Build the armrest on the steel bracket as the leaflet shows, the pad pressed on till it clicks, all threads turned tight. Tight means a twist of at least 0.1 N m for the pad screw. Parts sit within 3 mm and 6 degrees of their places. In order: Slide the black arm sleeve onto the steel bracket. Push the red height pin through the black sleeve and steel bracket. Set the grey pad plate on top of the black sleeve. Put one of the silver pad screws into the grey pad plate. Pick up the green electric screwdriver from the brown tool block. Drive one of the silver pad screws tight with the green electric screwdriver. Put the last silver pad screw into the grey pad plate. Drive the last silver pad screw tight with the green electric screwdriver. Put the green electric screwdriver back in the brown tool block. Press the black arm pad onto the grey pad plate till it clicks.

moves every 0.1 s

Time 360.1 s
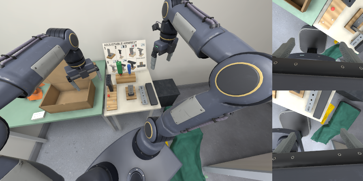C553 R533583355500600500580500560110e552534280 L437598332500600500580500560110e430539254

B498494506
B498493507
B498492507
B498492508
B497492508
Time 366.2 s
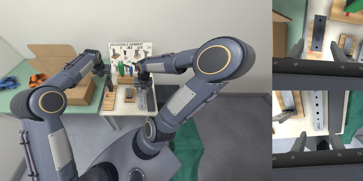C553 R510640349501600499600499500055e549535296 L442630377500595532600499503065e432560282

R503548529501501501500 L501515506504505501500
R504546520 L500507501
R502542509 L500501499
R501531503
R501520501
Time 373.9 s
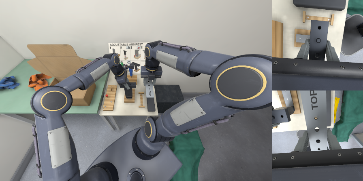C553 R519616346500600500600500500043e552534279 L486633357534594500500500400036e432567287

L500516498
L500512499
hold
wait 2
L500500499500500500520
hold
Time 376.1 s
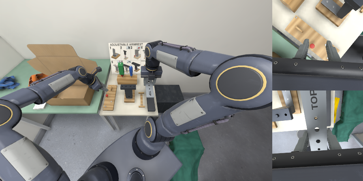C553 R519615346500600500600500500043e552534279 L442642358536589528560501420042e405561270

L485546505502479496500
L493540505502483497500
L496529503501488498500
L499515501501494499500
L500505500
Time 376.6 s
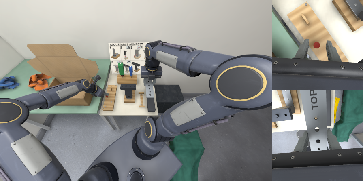C553 R519615346500600500600500500043e552534279 L438658360533586538576500436042e403565273

hold
hold
L500507499
L500514499
L499515499
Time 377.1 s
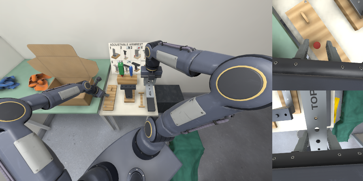C553 R519615346500600500600500500043e552534279 L438661360533586538576500435042e403567274

L500512499
L500511499
L500508499
L500504499
hold
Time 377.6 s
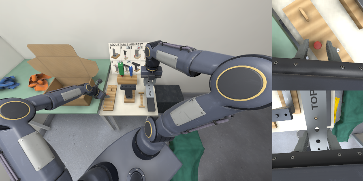C553 R519615346500600500600500500043e552534279 L438667360533586538576500435042e402570276

hold
L500499499500500501467
hold
L500499499500500500500
hold
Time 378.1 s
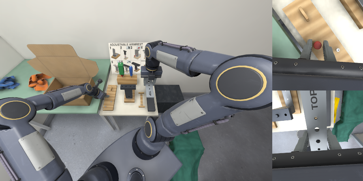C553 R519615346500600500600500500043e552534279 L438667360532587538576500436020e403570276

hold
hold
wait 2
L501488498
L503478496502502502500
L511478488510508508500
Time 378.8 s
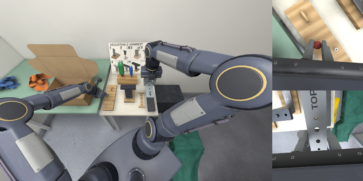C553 R519615346500600500600500500043e552534279 L438663360532587539576501435018e404567274

L520484479519514514500
L527489473525518518500
L531491470528521520500
L533492469528522521500
L533491470528521520500e577479500
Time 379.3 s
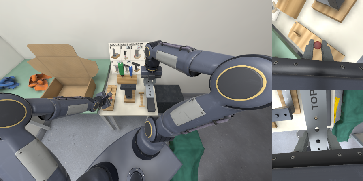C553 R519615346500600500600500500043e552534279 L453656346523571566541554427018e427548268

L533492474529521520500e569494506
L533495477530521522500e564508514
L535499487529521522500
L538504496529521521500
L539510505528520520500
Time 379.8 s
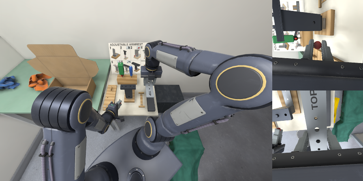C553 R519615347500600500600500500043e551534279 L472655337532540586486592463018e460554276

L537513512526519518500
L529512512521515514500
L520509507514510509500
L510504502507505504500
hold
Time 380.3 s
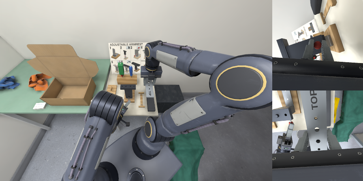C553 R519615346500600500600500500043e551534279 L486660341546520586460591500018e475572285

hold
L499499499500500500500
L500499500
L499500502
L499500503
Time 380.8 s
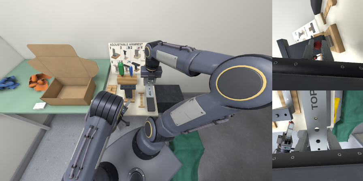C553 R519615346500600500600500500043e551534279 L486660342547520586460591500018e475572285

L499500504500499500500
L499499505
L500499505
L500499504
L499499504
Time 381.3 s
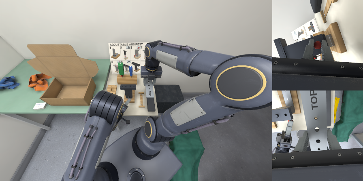C553 R519615346500600500600500500043e551534279 L486660345546520587459591500018e475572286

L499499505
L500499505
L500500504
L500500504
L500499504
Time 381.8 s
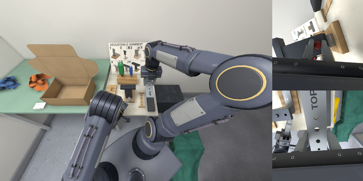C553 R519615346500600500600500500043e551534279 L486660348546520587460591500018e474573286

L499499504
L499499505
L500499505
L500499504
L500499503
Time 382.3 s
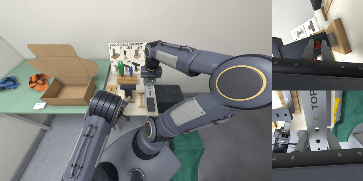C553 R519615346500600500600500500043e551534279 L486660351546520587459591500018e474573286

hold
L500499500
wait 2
R494500501500494500500 L500499500500500500511
R488500503500487500500 L500499498
R483501504500480500500 L497498489
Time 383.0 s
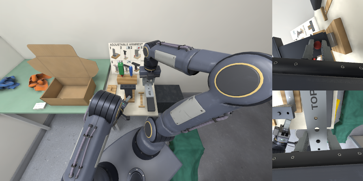C553 R517616347500600500600500506043e551534281 L485660352546521586459591500018e473573287

R479501504500476500500 L493497480497498499510
R477502505501474500500 L482496481487490496500
R477502505501474500500 L472495487476482492500
R478502505500474500500 L468496493471478490500
R477502506500473500500 L468497496469477490500
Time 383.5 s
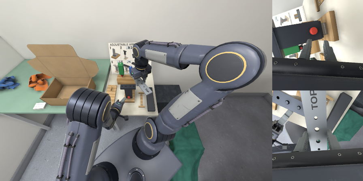C553 R506617350500600500586500550043e550534292 L476659345532539586470591471028e466558278

R477503506500473501500 L469498497468477490500
R478503505500474501500 L469499497468476490500
R480505504500474500500 L471502499469477490500
R481507505501474500500 L472504501469477490500
R481511504500474500500 L473507503468477490500
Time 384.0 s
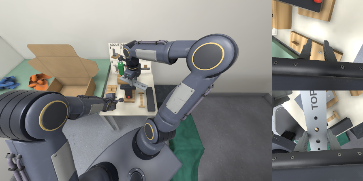C553 R493620354500600500546500589043e547536303 L459659345510582556516554417028e445546269

R482513503500474500500 L477510504468477490500
R484513503500475500500 L480511505471479491500
R487513503500477500500 L483510505475482492500
R491510502501484501500e497506515 L489507503482487494500e496521521
R494507500501489501500 L492504502488491496500
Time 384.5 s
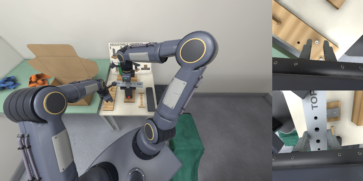C553 R485628356500600500505500600043e543539313 L449664348512598514553505415028e436557279

R497502499500495500500 L497501500494496498500
hold
R500499499500500500500
hold
R500499498
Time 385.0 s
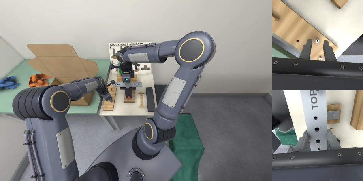C553 R485629357500600499500501600043e543539314 L448665348513599509556500417028e436559281

hold
hold
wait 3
R499501499 L500506499
R499503499 L500512499
R500505499 L499513498
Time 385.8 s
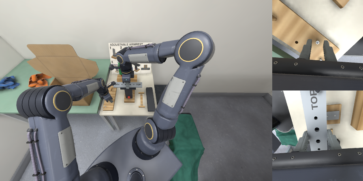C553 R484630357500600499500501600043e543540315 L448668348513599508556500417028e436560283

R500505499 L499511498
R500505498 L500510499
R500505498 L501507499
L500503499
hold
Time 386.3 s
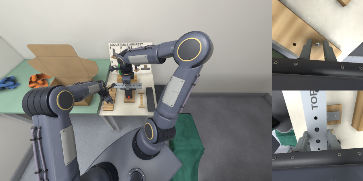C553 R484632357500600500500500600043e542540316 L448673348513599509555500417028e436563284

hold
L500499499500500500472
hold
hold
hold
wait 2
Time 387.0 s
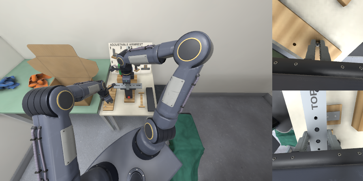C553 R484632357500600500500500600043e542540316 L448673348513599509555500417010e436563285

hold
hold
R500501499499500500525 L500488499
R500499499 L500476499
R500490499500500500500 L500460498
R499479502 L500449496
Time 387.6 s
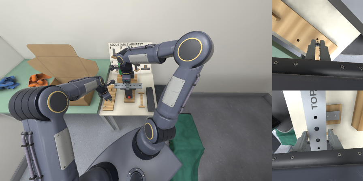C553 R485631357500600499500501600049e542540315 L448663348513599509555500417010e436558280

R494473515 L500439495
R488476530 L500435495
R485483541 L501434496e505480476
R485489544 L506438496
R485491544501500500500 L521451500
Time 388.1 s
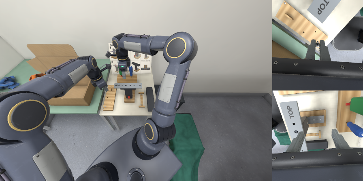C553 R478620376500600499500501600068e537544325 L450626346513599509556500417010e437545267

R485491545 L537466506
R484493547 L549483510
R484496547501501500500 L554497512
R484500544 L556503513
R486502539 L556503512
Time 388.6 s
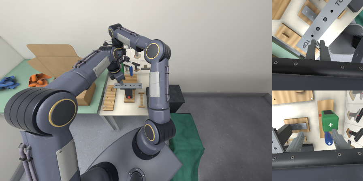C553 R469618401500600499501501600068e522558341 L478621353513599508555500417010e450549271

R490502527 L550505510
R493501516 L543506509
R496500508 L526504505
hold
R499499498 L500499498
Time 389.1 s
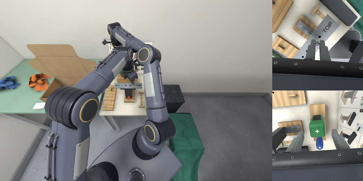C553 R467619408500600500501500600068e514565346 L492623356513599508556500417010e460556277

hold
hold
hold
hold
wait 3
R500510499501500499500
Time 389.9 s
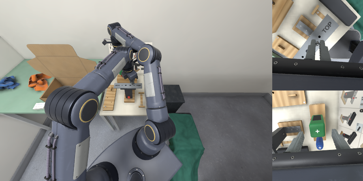C553 R467619408500600500501500600068e514565346 L493623356513599508555500417010e460555277

R500521499501499499500
R500528498
R500530498
R500529499
R500525499
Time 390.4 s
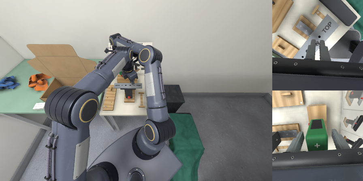C553 R467635408501600501500499600068e516567348 L493623356513599508555500417010e460555277

R500517499
R500511498
R500506498
hold
hold
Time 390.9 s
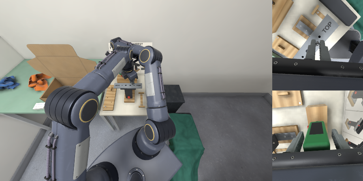C553 R467640408501600501500499600068e516569349 L493623356513599508555500417010e460555277

R500499499501500500463
hold
R500498498500500500500
hold
hold
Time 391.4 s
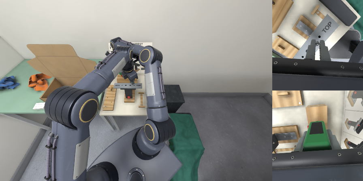C553 R467640408501600501500499600042e517568349 L493623356513599509555500417010e460555277

hold
hold
hold
R500487499
R500473499
R499458498
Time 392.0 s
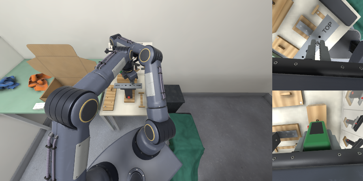C553 R467632408501600501500499600042e516567348 L493623356513599508555500417010e460555277

R501452497501501500500e497493495
R509450493500506500500e504488492
R518456487500513500500e512482488
R531461480500521500500e525474480
R541467474500528500500
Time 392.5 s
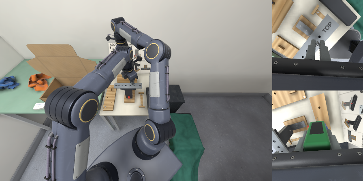C553 R477609402501600501524499597042e522557341 L493623356513599508555500417010e460555277

R546469472500531500500
R547470471499532500500
R545472470499531500500 L499499499
R545474467500532500500
R545478465500532500500
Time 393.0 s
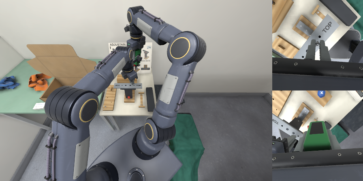C553 R502595386501600500575499566042e539542320 L492623356513599508555500417010e459555277

R546481463500532500500
R546484461499532500500
R545486460499531500500
R540487464500528500500 L503501499500500501500
R536488468500526500500 L507503500
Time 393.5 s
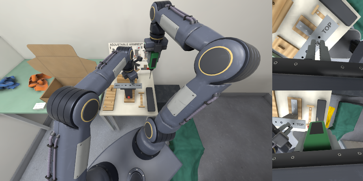C553 R525588367500600500599500515042e549535294 L493623357512599508555500417010e460556278

R526491476499519500500 L508503500500500501500
R517494484499512500500 L506502500500500501500
R508496492
R502498497
hold
